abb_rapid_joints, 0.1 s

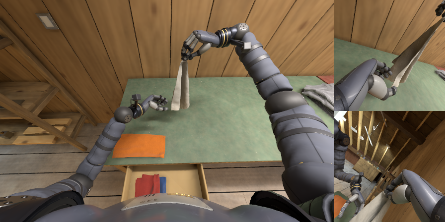R joints 75 30 -48 63 139 -83 -66, 576 -75 1231, -14 70 -70, -14 69 71, 0, tips 13 39 125, 21 46 124, 8 49 127, -12 47 122, -28 49 109. L joints 13 20 -24 117 40 -50 61, 516 8 1006, 7 -89 -44, -100 -8 0, 34, tips 15 -22 124, 21 -71 125, 4 -71 126, -13 -72 122, -28 -74 109. Torso joints 749. Base. Head 0 52. Camera 125 0 1453, 62 0 -79, 0 -100 0
T_ROB_R: MoveAbsJ [74.7,29.6,-48.1,63.2,139.1,-82.6,-65.7], vmax, fine, tool0;
T_ROB_R: g_MoveTo 0.0;
T_ROB_R: Set_thumb [13.1,39.4,124.6];
T_ROB_R: Set_index [20.8,46.0,124.2];
T_ROB_R: Set_middle [8.1,48.9,126.8];
T_ROB_R: Set_ring [-12.5,47.0,121.8];
T_ROB_R: Set_little [-27.6,49.2,109.4];
T_ROB_L: MoveAbsJ [13.3,20.5,-24.4,116.6,40.2,-49.7,61.4], vmax, fine, tool0;
T_ROB_L: g_MoveTo 34.1;
T_ROB_L: Set_thumb [15.0,-22.3,124.1];
T_ROB_L: Set_index [20.9,-71.3,125.4];
T_ROB_L: Set_middle [4.3,-71.4,125.5];
T_ROB_L: Set_ring [-12.6,-71.8,121.7];
T_ROB_L: Set_little [-27.6,-73.6,109.3];
Set_torso [748.6];
Set_base [0.0,0.0,0.0];
Set_head [0.0,52.0];

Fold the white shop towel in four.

T_ROB_R: MoveAbsJ [74.7,29.6,-48.1,63.2,139.2,-82.7,-65.8], vmax, fine, tool0;
T_ROB_R: Set_thumb [19.8,74.8,106.4];
T_ROB_R: Set_index [18.7,29.6,116.1];
T_ROB_R: Set_middle [5.0,37.4,120.3];
T_ROB_R: Set_ring [-12.5,46.9,121.8];
T_ROB_R: Set_little [-27.7,49.1,109.4];
T_ROB_L: MoveAbsJ [13.8,16.8,-26.7,114.0,36.9,-48.6,61.2], vmax, fine, tool0;
T_ROB_L: g_MoveTo 34.3;
T_ROB_L: Set_thumb [15.1,-22.1,124.2];
T_ROB_L: Set_index [20.8,-71.8,125.4];
T_ROB_L: Set_middle [4.3,-71.5,125.5];
T_ROB_L: Set_little [-27.5,-73.4,109.3];
Set_base [-0.1,0.0,0.0];
